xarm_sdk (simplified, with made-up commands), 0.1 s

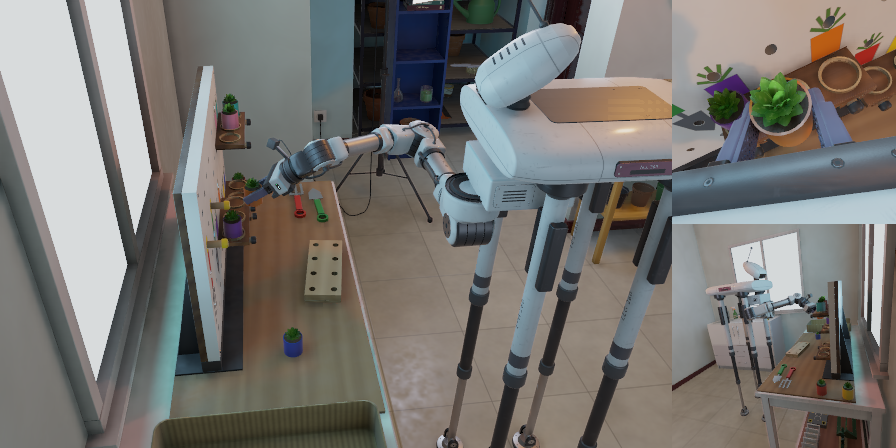R 766 -204 291, 80 -19 -57, -23 -97 0, 47. Base. Camera 679 1201 1116, -8 -83 -55, -100 9 0
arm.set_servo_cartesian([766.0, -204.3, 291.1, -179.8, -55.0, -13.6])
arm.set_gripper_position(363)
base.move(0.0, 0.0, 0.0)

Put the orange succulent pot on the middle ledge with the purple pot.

arm.set_servo_cartesian([784.5, -254.0, 280.5, -180.0, -55.1, -13.7])
arm.set_gripper_position(325)
